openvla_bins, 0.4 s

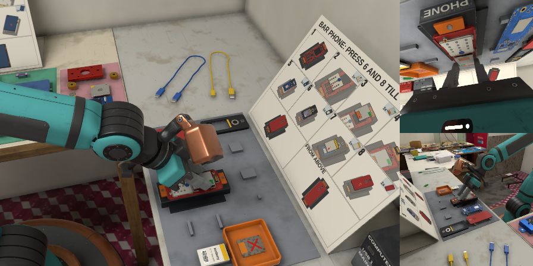R 4 91 780, 64 42 65, -27 -66 70, 35. Camera 649, 1 -72 -69

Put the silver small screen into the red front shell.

128 131 130 128 128 128 67
